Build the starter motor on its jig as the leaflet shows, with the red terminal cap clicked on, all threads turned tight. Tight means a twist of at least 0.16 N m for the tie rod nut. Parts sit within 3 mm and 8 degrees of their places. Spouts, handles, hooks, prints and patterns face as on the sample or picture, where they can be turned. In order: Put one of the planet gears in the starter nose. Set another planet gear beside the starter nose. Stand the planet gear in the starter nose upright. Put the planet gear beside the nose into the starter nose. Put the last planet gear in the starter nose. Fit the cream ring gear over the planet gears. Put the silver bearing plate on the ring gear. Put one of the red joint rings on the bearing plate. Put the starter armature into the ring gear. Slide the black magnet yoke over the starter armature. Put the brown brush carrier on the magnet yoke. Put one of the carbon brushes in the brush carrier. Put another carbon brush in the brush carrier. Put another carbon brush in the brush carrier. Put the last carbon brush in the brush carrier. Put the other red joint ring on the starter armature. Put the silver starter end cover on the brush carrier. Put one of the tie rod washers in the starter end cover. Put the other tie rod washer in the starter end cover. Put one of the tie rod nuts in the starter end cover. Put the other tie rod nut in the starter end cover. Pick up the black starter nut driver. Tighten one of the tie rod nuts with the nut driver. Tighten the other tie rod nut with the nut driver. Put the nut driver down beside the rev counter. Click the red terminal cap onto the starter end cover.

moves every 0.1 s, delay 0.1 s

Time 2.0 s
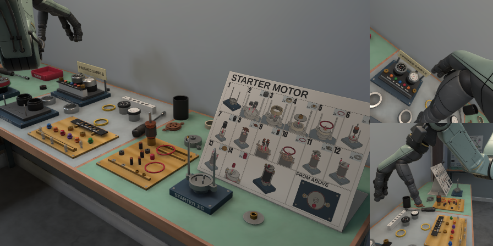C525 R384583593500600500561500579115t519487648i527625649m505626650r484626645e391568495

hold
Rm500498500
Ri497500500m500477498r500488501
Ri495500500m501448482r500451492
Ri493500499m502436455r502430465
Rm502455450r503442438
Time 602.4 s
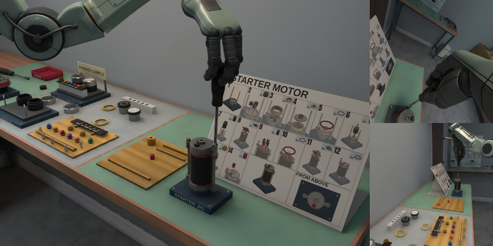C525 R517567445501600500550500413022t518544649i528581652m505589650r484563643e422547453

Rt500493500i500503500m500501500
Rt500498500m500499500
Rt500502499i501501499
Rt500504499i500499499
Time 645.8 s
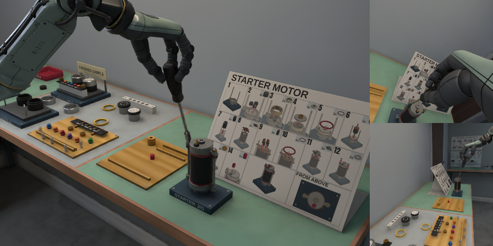C525 R488568445518596520584474548016t519547649i528575650m505589650r482567645e388572429

R504498504507535508500t498502499
R505498503506536508500
R505498503506537508500t499506498m500495498
R506498503507538509500
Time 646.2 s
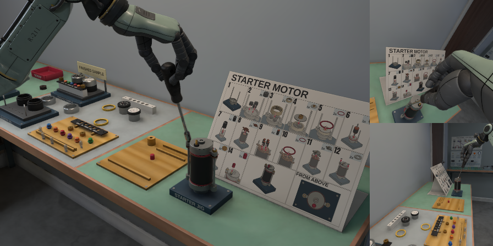C525 R490567447517596521598485488017t517544649i528575650m505586649r482567645e386574437

R507498502507538509500
R507499501506537509500
R506499500506534508500
R504499499505527506500
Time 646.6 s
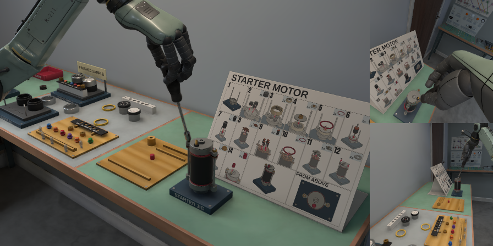C525 R492566448517596522577502436017t517545649i528575650m505585649r482567645e395569444

R504500501502517505500
R506499505497505505500
R507498510494496505500
R509498513492492504500
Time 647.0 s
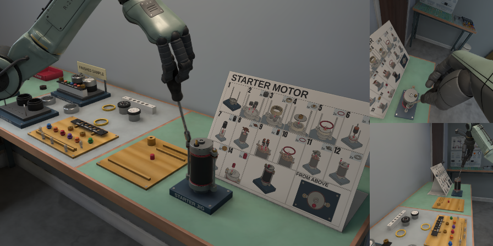C525 R494566448515597521562507422017t517545649i528575650m505585649r482567645e400566447

R510498514491489504500
R509498514491487505500
R508499513492487505500
R507500511493487504500
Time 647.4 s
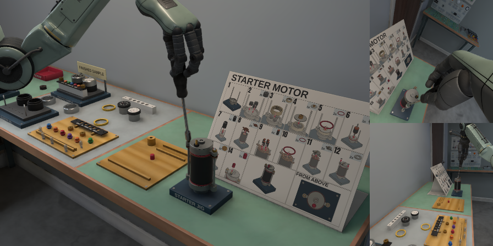C525 R498565455504600508575502434017t517545649i528575650m505586649r482567645e406562452

R506499510494487503500
R504500507496487503500
R502501505497489502500t500504499
R501501502499491501500t500507498m500494498
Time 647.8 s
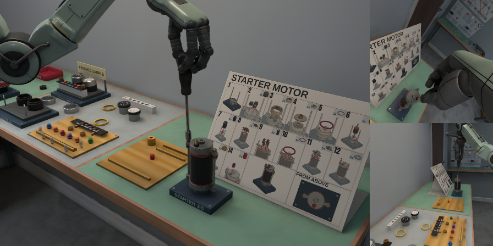C525 R500566458498600500586502449016t517545649i528575650m505586649r482567645e407561453

R499502500500493500500t501510498
Rt501511497
Rt501512497
R500500500m501493498
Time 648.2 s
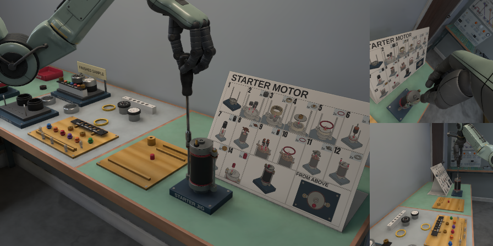C525 R500566458498600499590502456015t518547649i528575650m504586649r482567645e406561452

hold
hold
Rt497497500
Rt496494500
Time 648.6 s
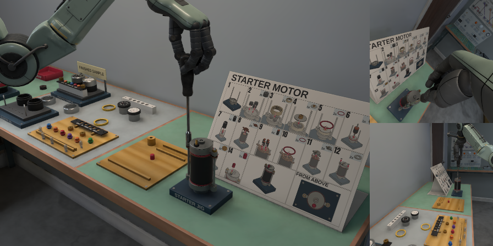C525 R500566458498600499590501456013t519549649i528575650m505587649r482567645e406561452

Rt499494500i499504500m500505500r502494498
Rt501495500m500505500r502494497
Rt501493500i500504500r502494497
Rt500491501i500504501m500502501r502494497
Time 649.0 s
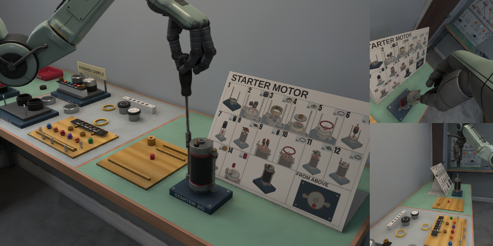C525 R500566458498600499590501456025t519540649i527578650m505589649r484563643e406561452

Rt500491501i500503500r501496499
R500500500t500497501i500502500r501500500
Rt501503501m500499500r500505502
Rt500506500
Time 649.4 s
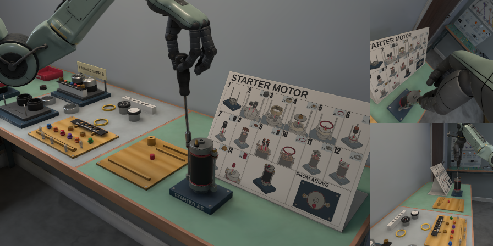C525 R500566458498600499590501456036t519531650i527582650m505591650r485559642e406561452

Rt499506499r499503501
Rt498505498r499500500
hold
Rt499502499
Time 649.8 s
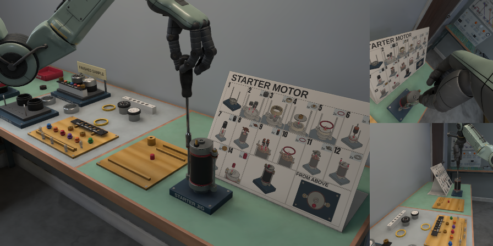C525 R500566458498600499590501456028t518539649i527582650m505590650r484564643e406561452

Rt500502499
Rt500503499
R499500500500492500500t501504499r501499500
R498500499500483500500t501505499
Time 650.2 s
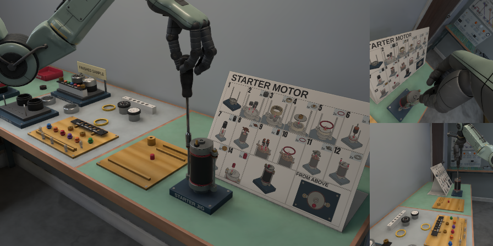C525 R500566458498600499590501456027t519540648i527582650m505590650r484564643e406561452

R496500497501472500500
R495501496501462500500t500503500
R495501495501457499500t499500500
R496501495502456499500t498497501r499499500
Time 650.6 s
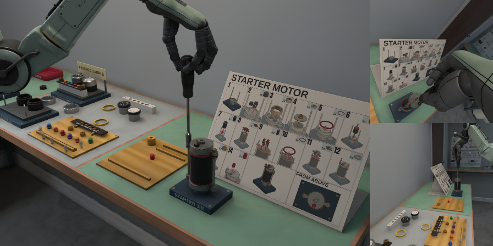C525 R498567457499600498600501504022t521544648i527582650m505590650r485563644e404564443

R497502494502456500500
R498502493502456501500t498497500r500501500
R499501493502456501500r500501500
R499500493501456500500t500499500
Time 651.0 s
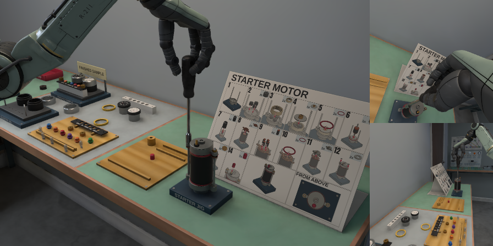C525 R497567455500600499576501565026t519541649i527582650m505590650r484563644e410560434

R499499495501463500500
R500499496501473501500
R500499498500485501500
R500499499500495500500
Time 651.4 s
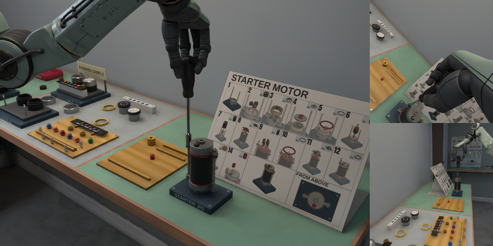C525 R497567453500600500536500593027t519540649i527582650m505590650r484563644e418553430

hold
hold
hold
Rt501506499i500497500m500496500
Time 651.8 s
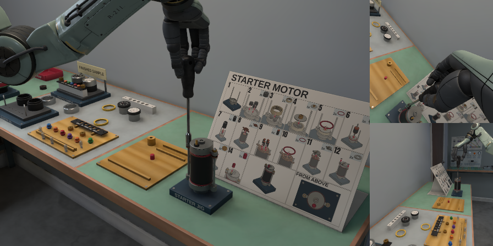C525 R497567453500600500534500594027t519540649i527582650m505590650r484563644e418553430

Rt501506499
Rt500506500i500497500m500496500
Rt500506500i500497500m501496500
Rt499506500i500497500
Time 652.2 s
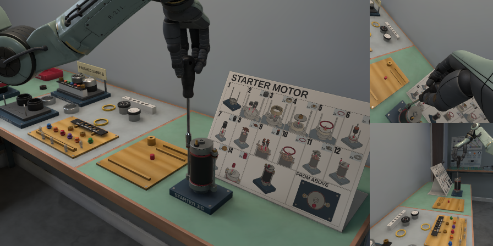C525 R497567453500600500534500594021t519544649i527579650m505588650r484563644e418553430

Rt499509498i500496500m501495500
Rt499512497m501494499
Rt499509497i501497500m500493498
Rt498507498i501496500
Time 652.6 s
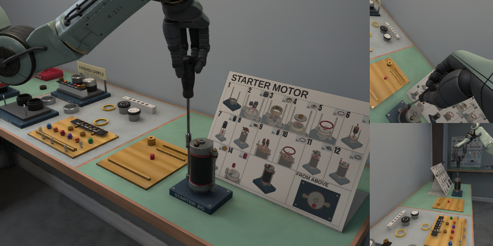C525 R497567453500600500534500594019t519545650i527577650m506589651r484563644e418553430

R500501500
Rt498502499i499498499m500495499
Rt497499499i498501499m500493498
Rt496498499i498503500
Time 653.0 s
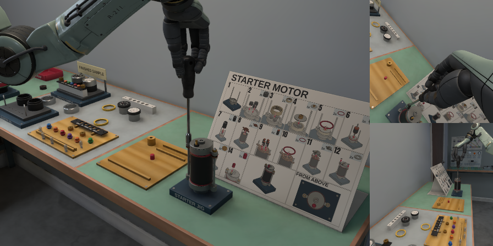C525 R497567453500600500534500594018t518544650i528575651m505588651r484563644e418553430

R500501501500507500500t497500499i499502500m500493498r501500500
R500500503500517500500t499506498m500493498
R499500504500529500500t501512497i501498500r501501501
R500501505500539500500
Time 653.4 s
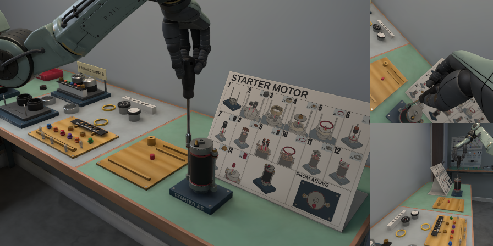C525 R497567453500600500545500589022t516541649i526577650m505586650r485563643e416555431

R501500507500544500500
R502500507500545500500t500508499m500498500r499500500
R503501506500545500500t500511498i500498499
R504501505499545500500t500513496r499501499
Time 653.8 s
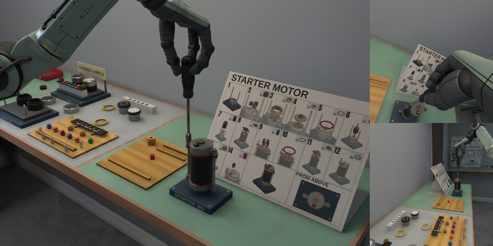C525 R497567456499600501589500545019t517543649i527576650m505588650r485563644e406563437

R505501504499545500500t500511497i500497499m501497499r499501499
R506501503499545500500t499509497
R506501503499545500500t500508498i500496499m500497500r500499500
R506500502499545500500
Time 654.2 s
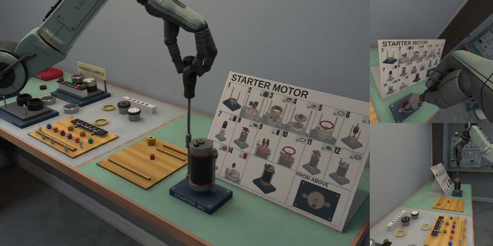C525 R500567457500600501595501470018t516546649i527575650m505591651r483565643e405563450

R506500501499543500500
R505500500499535500500
R503500500499524500500
R502500500500512500500
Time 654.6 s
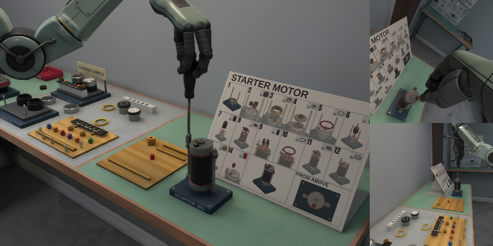C525 R502567457500600501567500426017t516547649i527575650m505591651r483564643e410558456

hold
hold
hold
hold
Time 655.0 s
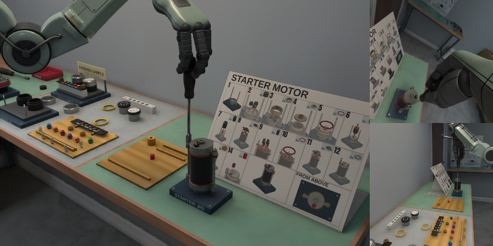C525 R502567457501600500559500419017t516547649i527575650m505591651r483564643e412556458

Rt499493501i500503500m501499499r501499500
Rt500493501i499503500m501500499r501498500
Rt501494500i499503500m502501499r501497500
Rt500494500i499503500m501500499r501498500
Rt499494500i500503499m500499499r501500500
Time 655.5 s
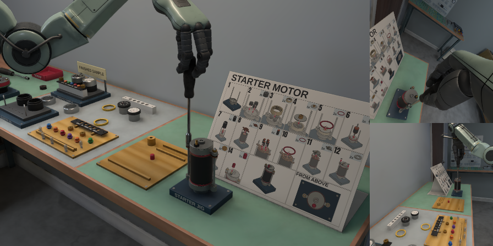C525 R502567457500600500559500419025t516540649i527577650m506591650r485562643e412556458

Rt498496501i501503500r500502500
Ri501504500m499499500r499504500
Rr499503500
Rt500501499i500501500r499500500
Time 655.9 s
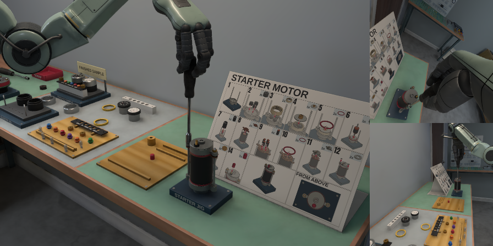C525 R502567457500600501559500419032t514535650i527582649m506590649r484564643e412556458

hold
Rt500502499r500499500
Rt501503499
Rt501504499
R499500500500493500500
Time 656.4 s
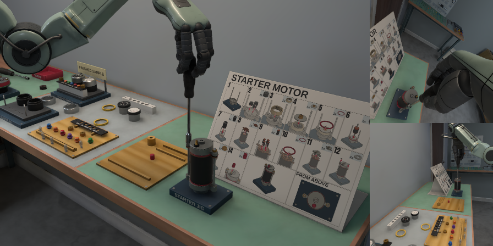C525 R502567457500600501559500419028t515539649i527582649m505590650r484564643e412556458

R497500501500483500500
R495500500500471500500
R494500500500461500500t500501500
R494500498500456500500
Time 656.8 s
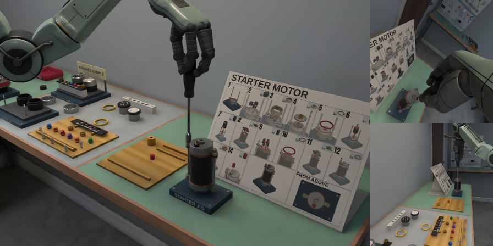C525 R501567458500600500582500443027t516540648i527582649m505590650r484564643e408560454

R494500498500455500500
R495500497501455500500
R496500496501455500500
R496500495501455500500
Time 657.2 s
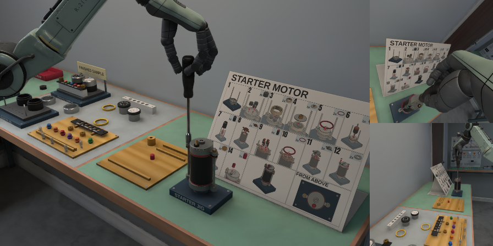C525 R498567457500600499599500516026t516541648i527582649m505590650r484564643e403564442

R496500495501455500500
R497500494501455500500
R499500494501455501500
R500500494501457501500
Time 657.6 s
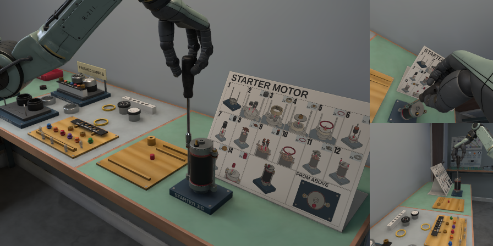C525 R497567455500600499573500569026t516541648i527582649m505590650r484564643e408562435

R500499495501465500500
R500499497501476500500
R500499498501488501500
R500499499500497501500
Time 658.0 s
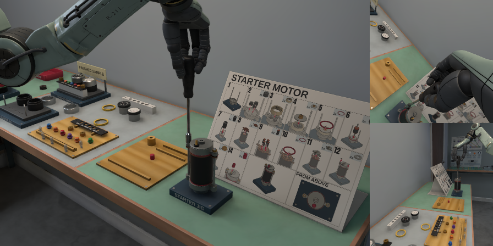C525 R497567453500600500535500594026t516541648i527582649m505590650r484564643e417554430

hold
hold
Rt501505500i500497500m500496500
Rt501507499
Rt501507499i500497500m500496500
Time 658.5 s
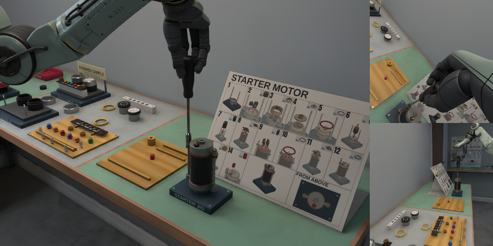C525 R497567453500600500534500594025t516542649i527581649m505589650r484564643e418553430

Rt502510498i500497500m500496500
Rt502511498
Rt503512497i500497500m500495499
Rt502512497i500497500m500494499
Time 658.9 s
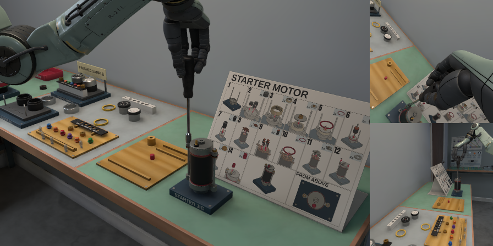C525 R497567453500600500534500594021t517545649i528580650m505590651r484564643e418553430

hold
Rt501510497
hold
hold
R500501502500510500500
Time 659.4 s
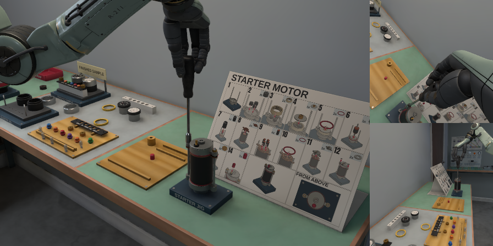C525 R497567453500600500534500594020t518546649i528581651m505590651r484564643e418553430

R499501503500522500500
R499501504500533500500
R500501506500541500500
R501501507499544500500
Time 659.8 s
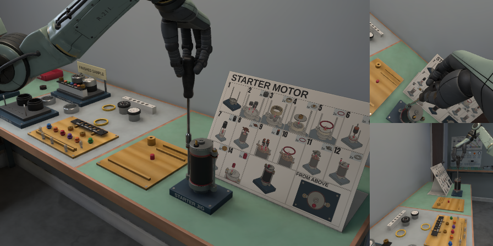C525 R497567454500600500560500580020t518546649i528581651m505590651r484564643e412558432

R502501506499545500500
R504501505500545500500
R505501505500545500500
R505501504499546500500
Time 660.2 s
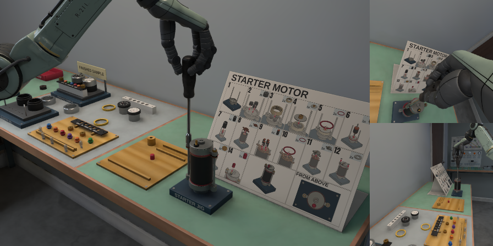C525 R498567456499600501597500525020t518546649i528581651m505590651r484564643e404564440

R505501503499546500500
R506501502499545500500
R507501502499545500500
R506500501499541500500
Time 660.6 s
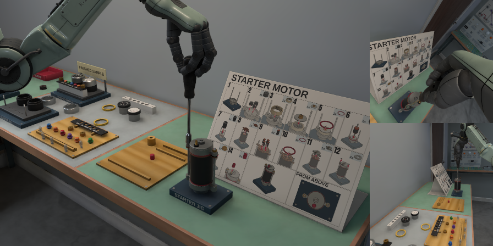C525 R500567457500600501591500458020t518546649i528581651m505590651r484564643e405563450

R504500500499532500500
R502500499499520501500
R501500500500509501500
R500500500500502500500
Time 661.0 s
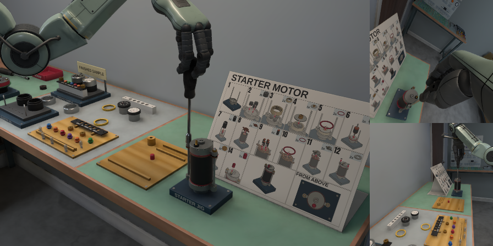C525 R502567457500600500560500420020t518546649i528581651m505590651r484564643e411557457

hold
hold
Rt500493501i499503500m501502499
Rt500493500i498503499m501503499
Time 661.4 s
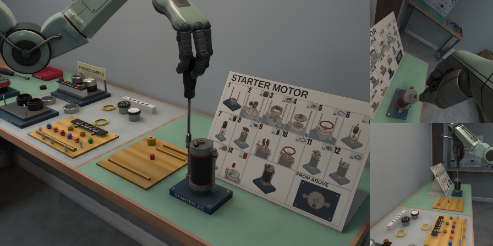C525 R502567457500600500559500419020t518546649i528581651m505590651r484564643e412556458

Rt501494500m502503499
Rt500493500i500501499m501500499
Rt499497500i501499500m500498500
Rt499501500m499498500
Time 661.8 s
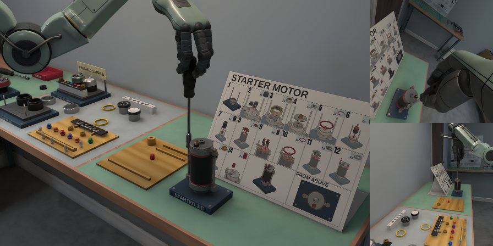C525 R502567457500600500559500419032t518537649i527583650m506591650r484564643e412556458

hold
Rt500503499m499499500
hold
hold
R499500500500490500500
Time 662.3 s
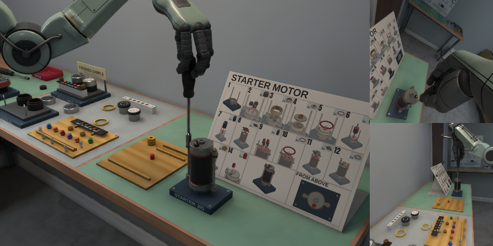C525 R502567457500600500559500419027t518540648i527582650m505590650r484564643e412556458

R497500500500479500500
R495500500500468500500
R494500500500459500500
R494500498501455500500
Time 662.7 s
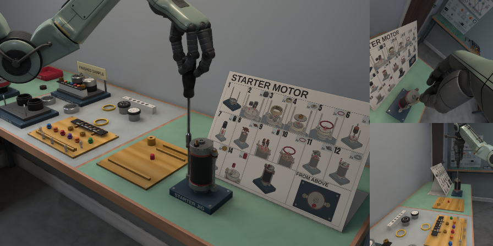C525 R500567458500600500589500454027t518540648i527582650m505590650r484564643e405562452

R494500497501455500500
R495500497501455500500
R496500497501455500500
R496500495501455500500
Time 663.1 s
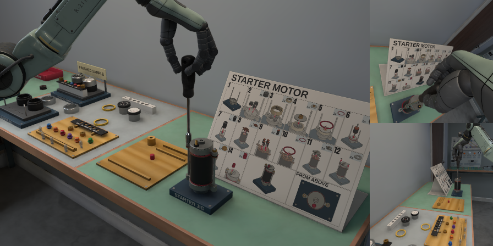C525 R498567457499600499599501512027t518540648i527582650m505590650r484564643e403565444

R496500494501455500500
R498500494501455500500
R499500494501455501500
R500500494501460501500
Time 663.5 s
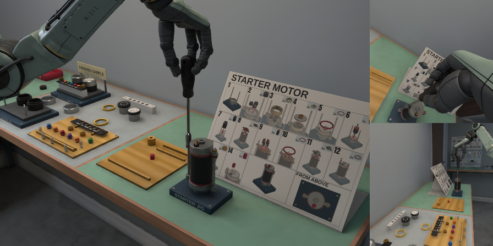C525 R497567454500600499562501578027t518540648i527582650m505590650r484564643e412559433

R500500495501469501500
R500499497501480500500
R500499499500491500500
hold
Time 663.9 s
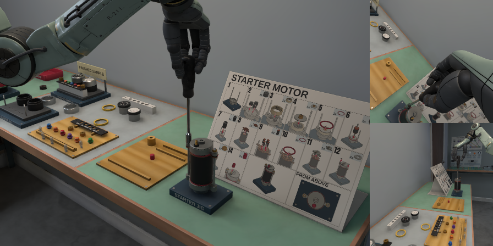C525 R497567453500600500534500594027t518540648i527582650m505590650r484564643e418553430

hold
hold
Rt500506500i500497500m500496500
hold
Rt500506500i500497500m500496500
